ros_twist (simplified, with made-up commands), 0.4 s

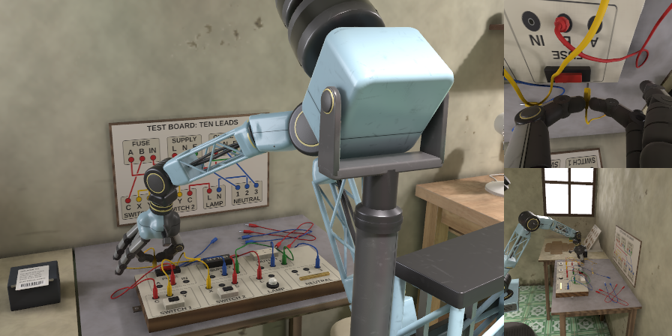R 763 205 888, 30 5 -95, 19 98 11, 4, tips 0 -16 159, 30 98 175, 0 11 161, -30 98 175. Camera -469 645 1519, 82 -51 -27, -53 -85 0

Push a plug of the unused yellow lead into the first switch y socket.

twist: {linear: {x: -0.016, y: 0.001, z: 0.009}, angular: {x: 0.12, y: 0.56, z: 0.05}}
gripper: {position: 0.000}
thumb: {thumb_x: 0.000, thumb_y: 0.000, thumb_z: 0.000}
index: {index_x: 0.000, index_y: 0.000, index_z: 0.000}
middle: {middle_x: 0.000, middle_y: 0.000, middle_z: 0.000}
ring: {ring_x: 0.000, ring_y: 0.000, ring_z: 0.000}
